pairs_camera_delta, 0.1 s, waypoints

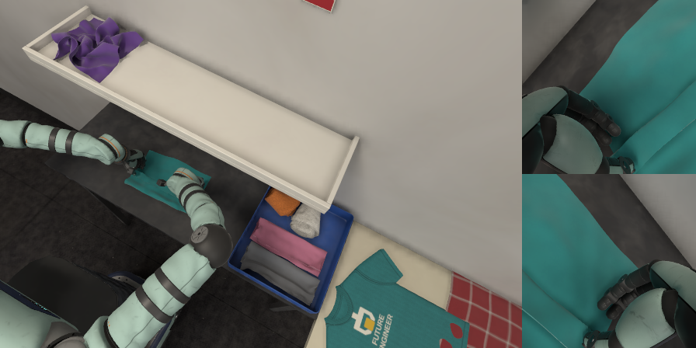R -242 74 1006, -23 65 73, 38 -63 68, 24, tips 13 21 105, 18 58 105, 4 57 105. L -453 -16 1025, -22 65 73, -35 64 -68, 24, tips 12 -21 104, 17 -57 106, 3 -57 106. Base. Camera 1776, 12 -45 -89

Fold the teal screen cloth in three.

R: position x=+7 y=-14 z=+9 rotation rx=+5.1 ry=+2.6 rz=-0.6 grip=+1 thumb thumb_x=+0 thumb_y=-1 thumb_z=+0 index index_x=+0 index_y=-1 index_z=+0 middle middle_x=+0 middle_y=+0 middle_z=+0 | L: position x=+8 y=-14 z=+9 rotation rx=+5.5 ry=+2.3 rz=-0.4 grip=+1 thumb thumb_x=+0 thumb_y=+1 thumb_z=+0 index index_x=+0 index_y=+0 index_z=+0 middle middle_x=+0 middle_y=-1 middle_z=+0 | base forward=+0 left=+1 turn_left=+0.0
